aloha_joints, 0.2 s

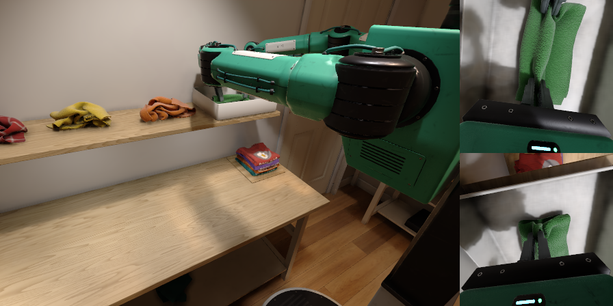R joints 97 9 -116 44 -62 75 -56, 794 -97 428, 1 11 -99, -100 6 0, 7. L joints 87 6 -88 35 102 -80 -66, 804 42 425, -2 -30 -95, -100 7 0, 9. Torso joints 884. Base. Camera -94 636 757, 69 -52 -51, -57 -82 7
[1.512, 0.098, -1.537, 0.614, 1.786, -1.405, -1.155, 0.08, 1.697, 0.155, -2.020, 0.773, -1.076, 1.304, -0.980, 0.07, 0.884, 0.000, 0.000, 0.000]

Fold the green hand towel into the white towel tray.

[1.510, 0.102, -1.538, 0.623, 1.785, -1.406, -1.151, 0.04, 1.698, 0.158, -2.021, 0.783, -1.077, 1.303, -0.975, 0.04, 0.884, 0.000, 0.000, 0.000]
